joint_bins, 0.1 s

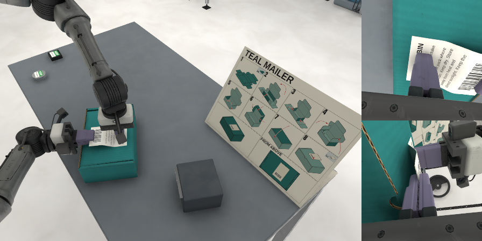R joints 21 12 -82 88 -68 -84 10, 429 7 95, 99 -10 0, 0 0 100, 0. L joints 75 8 -113 74 82 -62 -25, 520 -2 92, 0 0 -100, -99 10 0, 0. Torso joints 571. Base. Camera 575 -587 751, 16 66 -73, 97 -23 0

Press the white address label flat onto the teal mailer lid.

128 128 128 128 128 128 127 28 128 128 128 128 128 128 128 1 128 128 128 128
